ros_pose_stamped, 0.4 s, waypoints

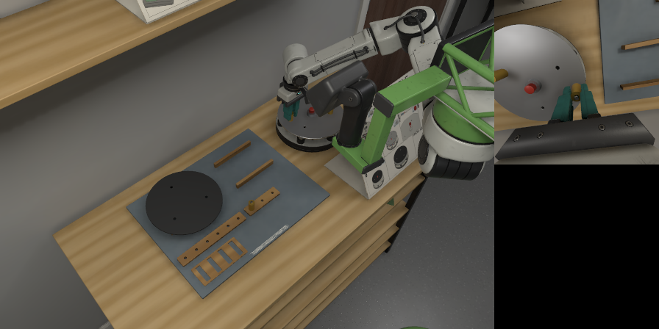R 870 5 122, 0 0 -100, -17 99 0, 19. Base. Camera 53 664 1120, 55 -32 -77, -52 -85 -1
pose: {position: {x: 0.8698, y: 0.0053, z: 0.1223}, orientation: {x: -0.086, y: 0.996, z: 0.001, w: 0.001}}
gripper: {position: 0.0187}
base: {forward: 0.0000, left: 0.0000, turn_left: 0.000}

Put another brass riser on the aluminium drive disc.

pose: {position: {x: 0.9289, y: -0.0667, z: 0.1339}, orientation: {x: -0.085, y: 0.996, z: 0.000, w: 0.002}}
gripper: {position: 0.0000}
base: {forward: 0.0002, left: 0.0000, turn_left: 0.000}
